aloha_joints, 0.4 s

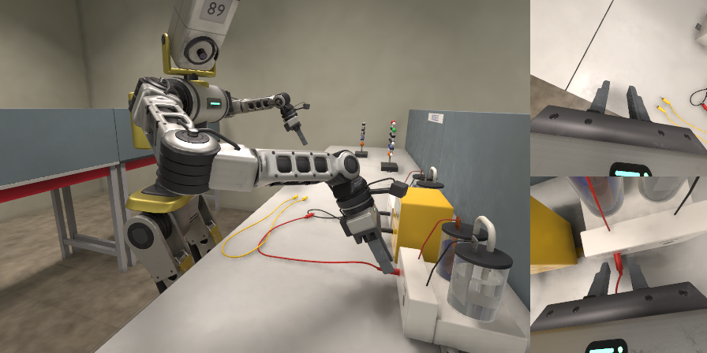R joints 62 51 -74 91 -132 66 -125, 567 -291 54, 49 -8 -87, -16 -99 0, 32. L joints 102 109 -95 126 -101 69 -155, 359 452 201, 50 5 -86, 10 -100 0, 32. Torso joints 408. Base. Camera 426 -839 350, -18 95 -23, 98 19 0
[1.777, 1.895, -1.657, 2.201, -1.770, 1.212, -2.711, 0.29, 1.076, 0.882, -1.286, 1.596, -2.300, 1.152, -2.185, 0.29, 0.408, 0.000, 0.000, 0.000]

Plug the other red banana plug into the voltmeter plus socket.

[1.777, 1.894, -1.657, 2.199, -1.770, 1.211, -2.711, 0.29, 1.089, 0.938, -1.297, 1.885, -2.283, 1.202, -2.233, 0.29, 0.408, 0.000, 0.000, 0.000]
